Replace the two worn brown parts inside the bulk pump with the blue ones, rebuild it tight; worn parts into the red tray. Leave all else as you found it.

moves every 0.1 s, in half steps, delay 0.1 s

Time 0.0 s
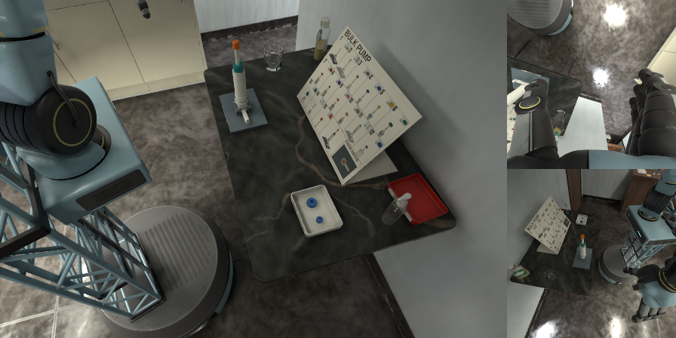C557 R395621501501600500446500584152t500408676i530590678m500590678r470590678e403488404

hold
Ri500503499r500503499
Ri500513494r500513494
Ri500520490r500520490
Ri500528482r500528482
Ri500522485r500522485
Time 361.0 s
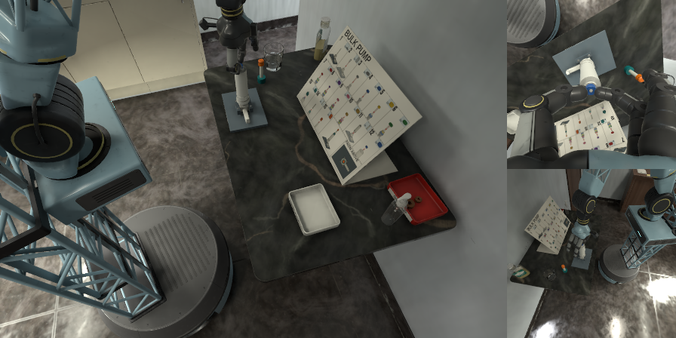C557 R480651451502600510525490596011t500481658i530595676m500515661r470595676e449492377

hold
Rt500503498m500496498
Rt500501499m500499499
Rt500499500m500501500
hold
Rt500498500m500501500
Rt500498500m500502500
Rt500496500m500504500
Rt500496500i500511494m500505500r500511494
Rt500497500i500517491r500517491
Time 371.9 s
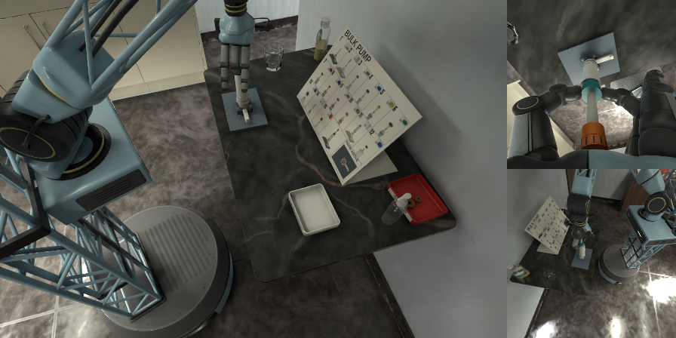C557 R481651451499600500484500401027t500473657i530602674m500524660r470599675e490524352

R500502500500538500500t500507498m500488494r500501499e489488506
R498502499498574499500m500487494
R498500499500588497500r500500499
R498500499500590497500t500507498r500498501e463458524
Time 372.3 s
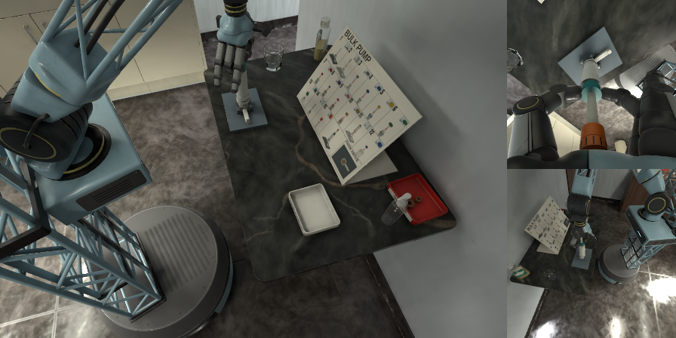C557 R480651451499600500443500418027t500473657i530602674m500523659r470599675e485517355

R501500496498592499500r500497501
R501500498500592500500r500496502
R500500497501590498500
R500500497501592498500
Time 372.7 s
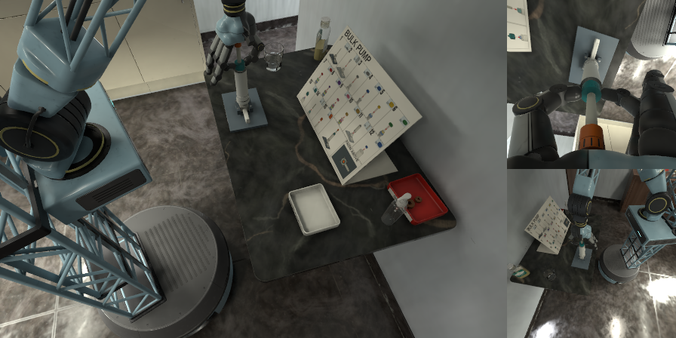C557 R480652451500600500404500474027t500473657i530602674m500523659r470595676e476509362

R500500500500594500500
R500500500500596500500
R498500499500596500500e462476528
R498500499500596500500
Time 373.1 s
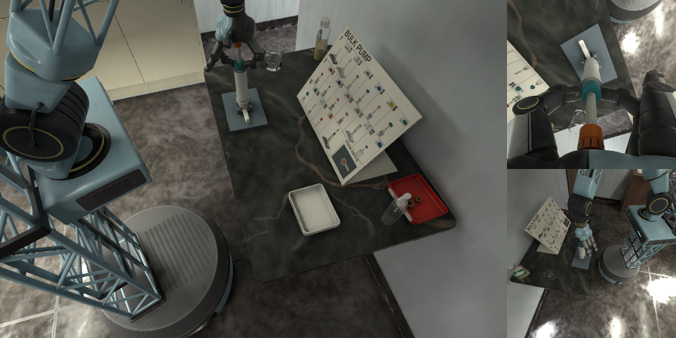C557 R480652451500600500411500545027t500473657i530602674m500523659r470595677e467502369

R500500500500596500500
R499500502500598500500
R499500502500600500500
R499500502498600499500
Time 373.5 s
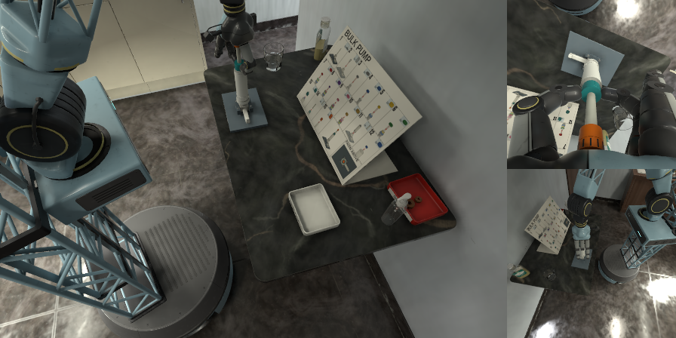C557 R480652451500600500466500594027t500473657i530602674m500523659r470595677e458497376

R499500502498598499500
R499500502501598498500
R498500499501600498500e469490523
R500500500500600500500
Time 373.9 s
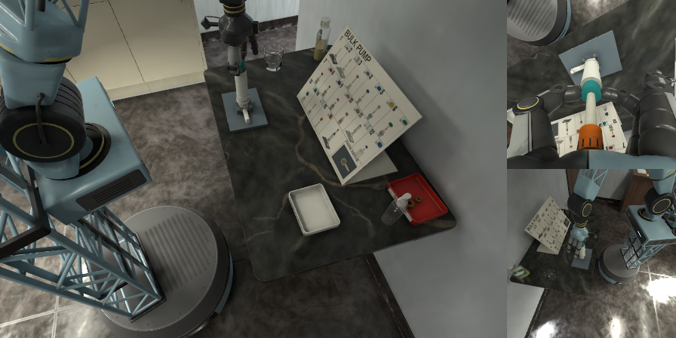C557 R480652451500600500541500591027t500473657i530602674m500523659r470595677e450494382

R500500500500598500500
R500500500500598500500
R500500500500598500500
R500500500500598500500
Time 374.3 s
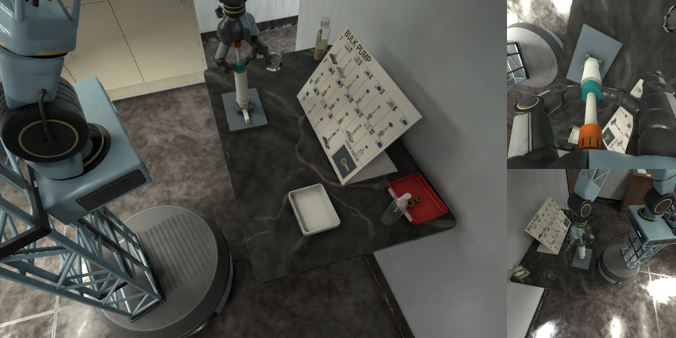C557 R480652450500600500592500538027t500473657i530602674m500523659r470595677e444493388

R498500499500600500500
R500500497500600500500
R500500497498598499500
R500500497498598499500
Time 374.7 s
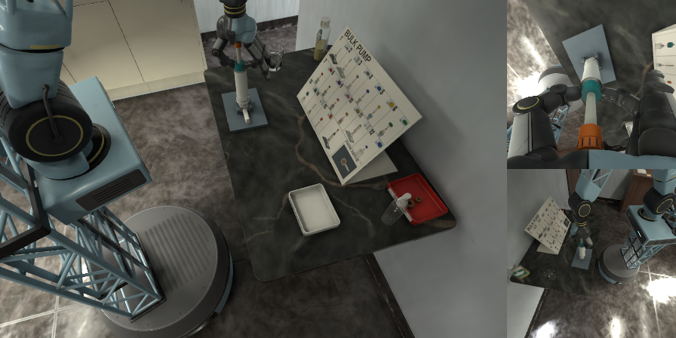C557 R480652450500600500593500464027t500473657i530602674m500523659r470595677e437492393

R500502497500598500500
R500502497500598500500
R500500497500600500500e476500519
R498502496500600500500
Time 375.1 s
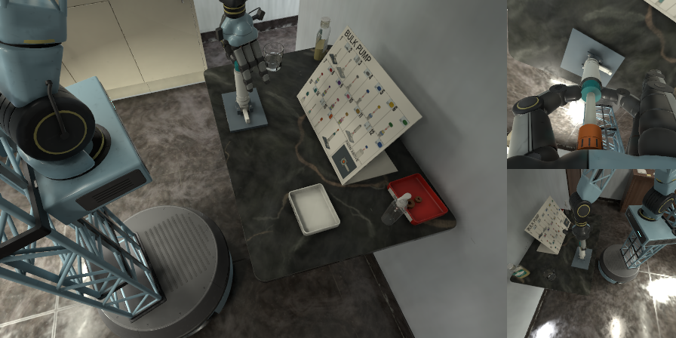C557 R480652450500600500542500409027t500473657i530602674m500523659r470595677e431491398

R498502496500598500500
R498502496500598500500
R498502496500600500500
R498502496499600502500
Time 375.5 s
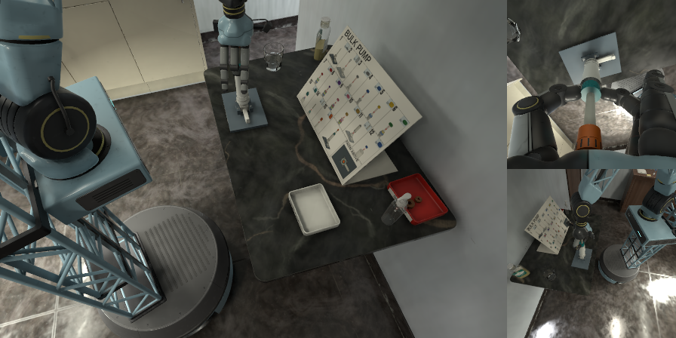C557 R480653450500600501467501405027t500473657i530602674m500523659r470595677e424492404

R498502496499580502500t500505498i500503498m500494497
R498502496500540500500t500501500i500501500m500499500
Rt500499500m500501500
hold
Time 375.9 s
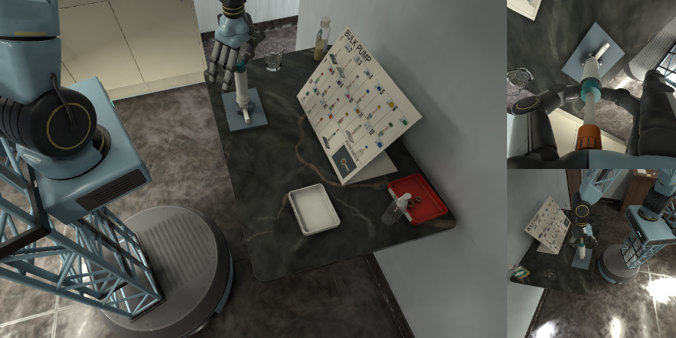C557 R480652450500600501435501424029t500471658i530602674m500523659r470595677e421492406

Rt500499500m500501500
R500502497i500499500m500501500
Rt500496500i500504498m500505500r500505497
Rt500496500i500503498
Rt500496500i500501500r500505498
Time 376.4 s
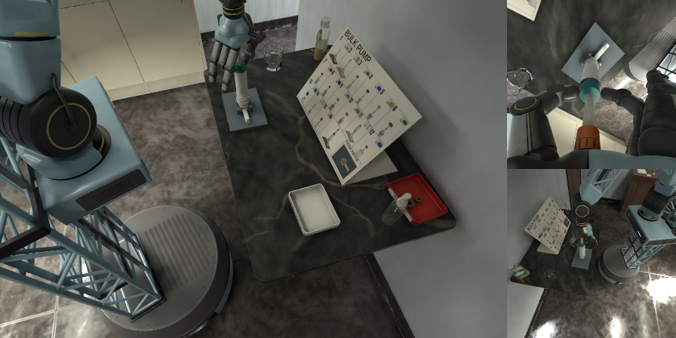C557 R480653449500600501435501424036t500468658i530604672m500527659r470598675e421492407

Rt500498500i500502499r500504498
Rt500501500i500511492m500501500r500513493
Ri500515489r500516490
R500500500500482500500i500510492r500516489
R501500498500442500500i500508494r500513490
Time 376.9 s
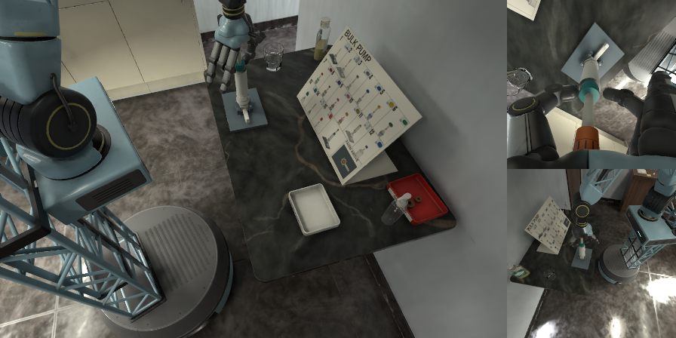C557 R480653449500600501437501422039t500467657i530613667m500529659r470612667e422492406

R501500498500412500500i500505496r500509492
R501498498500402500500i500505496r500506495e532496472
R502498501500402500500i500505496
R502498501500404500500i500505496
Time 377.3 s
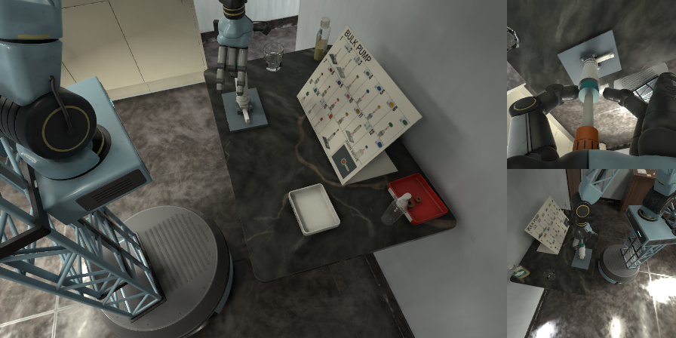C557 R480653449500600500497500400038t500468658i530617664m500529659r470623658e428492401

R502500501501404498500i500505496
R502498501501404498500i500505495
R500498500500404500500i500504496e532500472
R500500500500402500500i500504496
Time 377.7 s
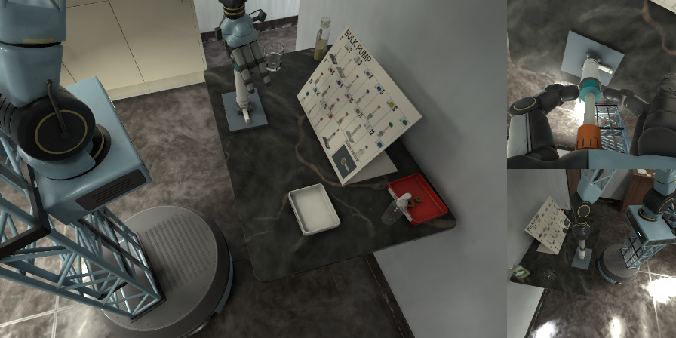C557 R480652450500600500566500425038t500468658i530621660m500529659r470624657e434491396

R502500501500402500500r500501500
R499500502500404500500
R499500502500404500500
R500500500500404503500
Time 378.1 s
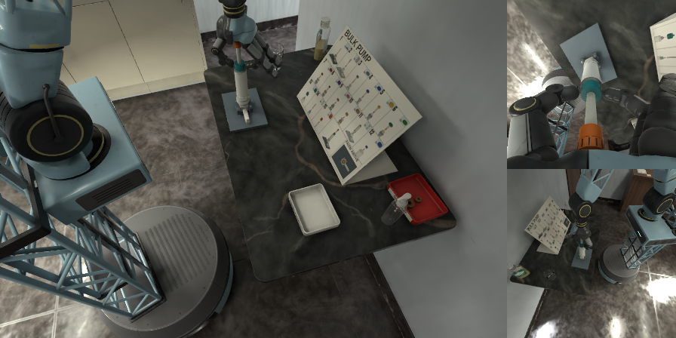C557 R480653450501600500600499490038t500468658i530621660m500529659r470625657e440492391

R502498501500404503500
R502500501500404500500
R499500502500404500500i500505496e534508474
R497500500500402500500
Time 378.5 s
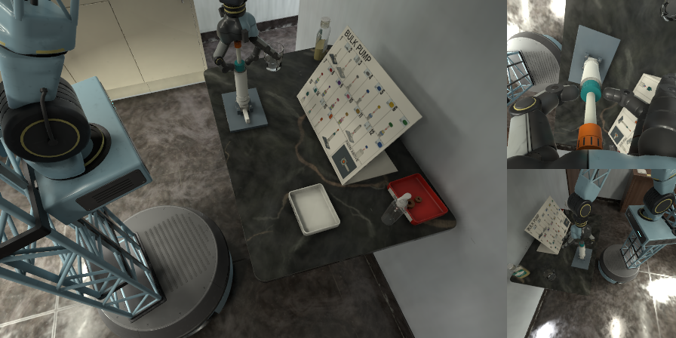C557 R480652451500600500579500561038t500468658i530621660m500529659r470624658e446493386

R500500500500402500500
R499500502500404500500i500501499
R499500502499404502500
R501500498499404502500e540516469
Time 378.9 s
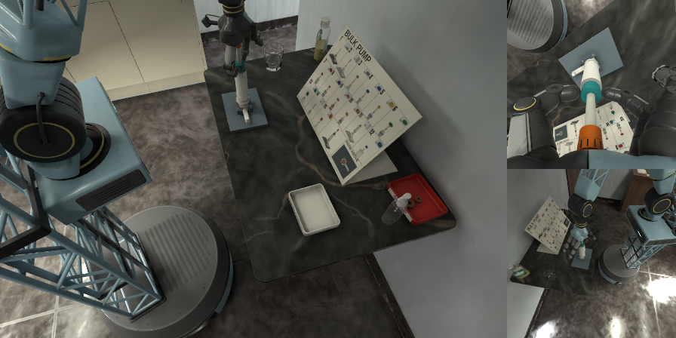C557 R480652451500600500516500599038t500468658i530625657m500529659r470624658e453495380

R501500498502404501500
R500500497502404501500
R500500500500404500500
R500500500499404502500
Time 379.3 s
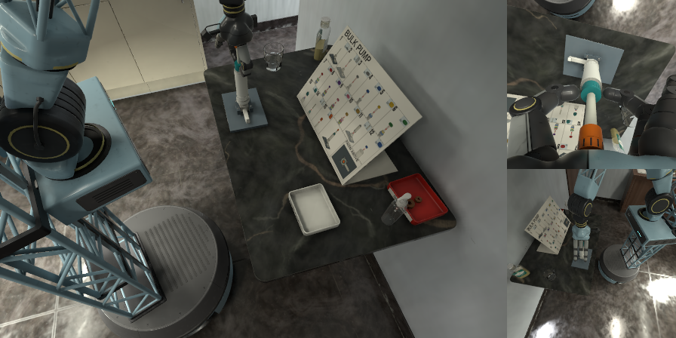C557 R480652451500600500445500583038t500468658i530625657m500529659r470624658e462499373

R501500498499404502500
R501500496500404500500e546526466
R500500497500404500500
R501502498500406500500
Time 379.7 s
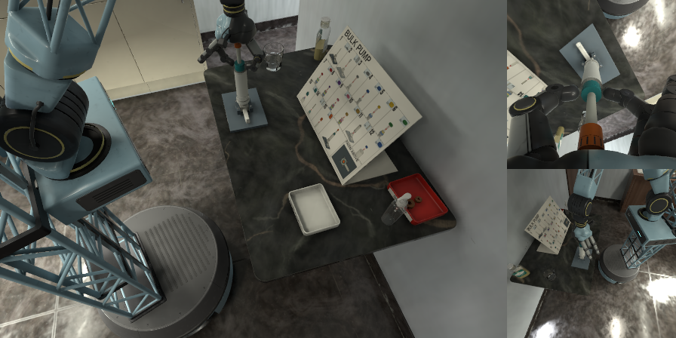C557 R480652450500600500403500524038t500468658i530625657m500529659r470624658e471505365

R500502500500408503500
R500500500500408503500
R503500497500410500500
R501500498500410500500e540540469
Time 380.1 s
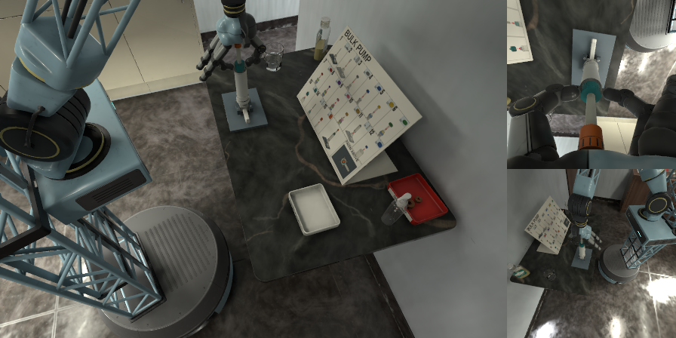C557 R480652450500600500411500454038t500468658i530625657m500529659r470624658e480512359

R500500500500412500500
R504502498500412500500
R501500498500420500500
R500500500499454502500
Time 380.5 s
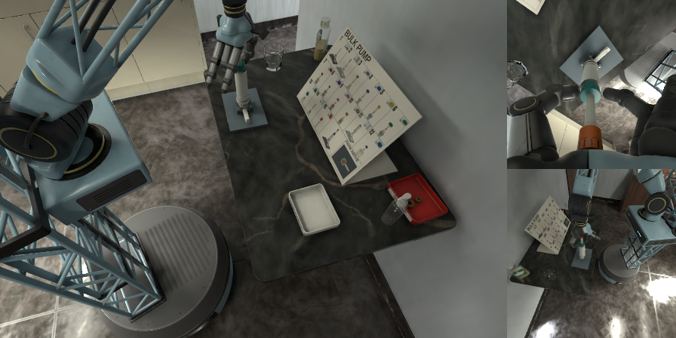C557 R481652450501600500460500408038t500468658i530625657m500529659r470624658e488521353

hold
R500500500500500500500
hold
R500500500t500502500m500499500
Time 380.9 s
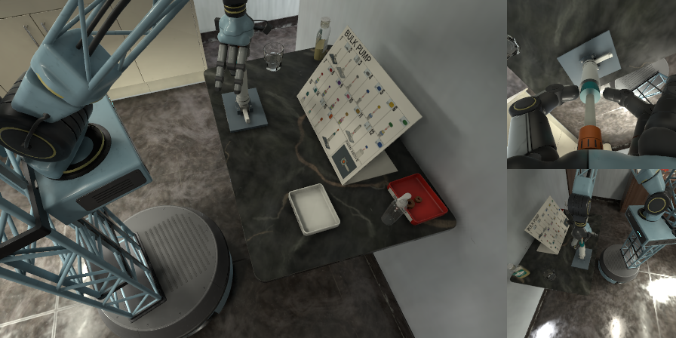C557 R481652450500600500472500404038t500468658i530625657m500529659r470624658e489522353

Rt500505500m500496500
hold
Rt500504500m500496500
Rt500498500m500496501
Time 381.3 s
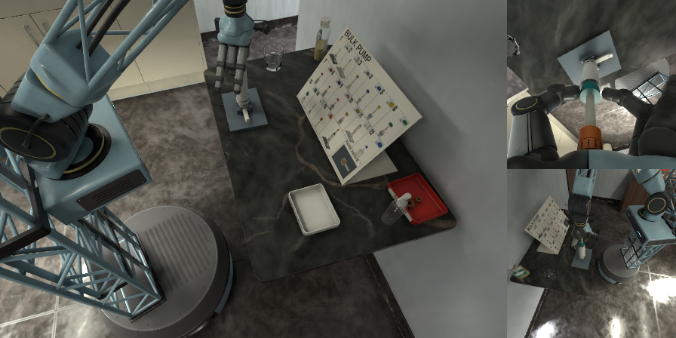C557 R481652450500600500472500404032t500471658i530625657m500526659r470624658e489522353

Rt500498500m500496501
Rm500496501
Rt500505498i500498502m500495497r500500499
Rt500512495i500495505m500486492r500497503
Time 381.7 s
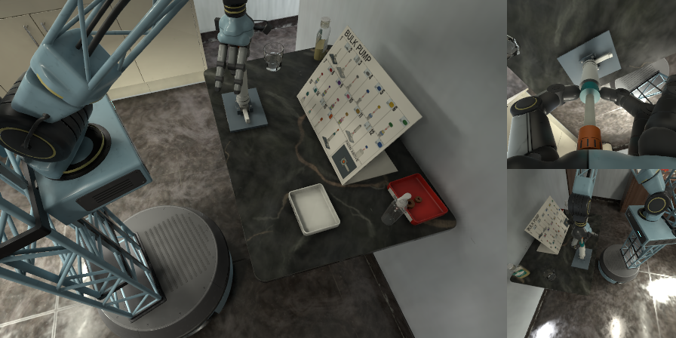C557 R481652450500600500472500404030t500469658i530625657m500523661r470624658e489521353

Rt500517492i500493506m500477486r500494505
R500500500500508500500t500517492i500492507m500476486r500492506
R498498499500540500500t500517493i500492506m500475486r500491507e489484506
R497498500501574498500i500492506r500492506
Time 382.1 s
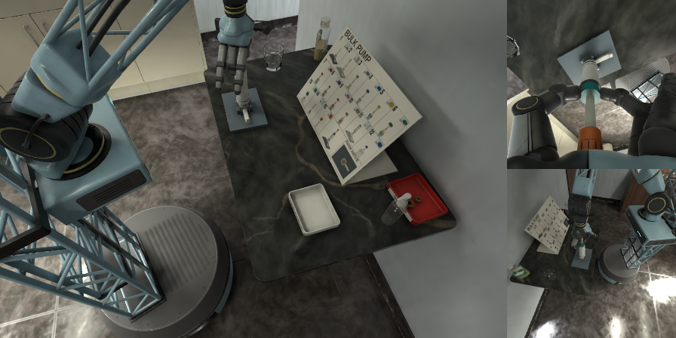C557 R481652450500600500466500406026t500473657i530618663m500522659r470616665e488520353

R497498500501588498500i500492506r500492505
R497498500500590500500i500492505r500496503
R499498502500592500500r500496502e461464527
R497498503500592500500i500497502r500496503
